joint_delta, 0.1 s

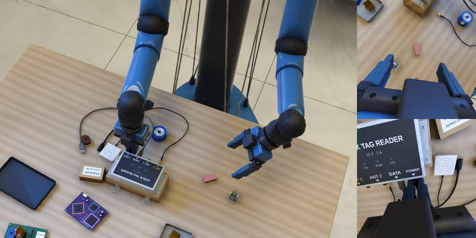R joints -2 19 80 0 -98 12, 553 -201 67, 1 0 -100, -18 -98 0, 9. L joints 3 15 89 34 -94 -73, 558 116 125, 15 -56 -82, -97 -25 -1, 94. Torso joints 749. Base. Camera 1398 35 1495, -57 -7 -82, -19 98 5

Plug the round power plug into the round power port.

R500501497500501500515
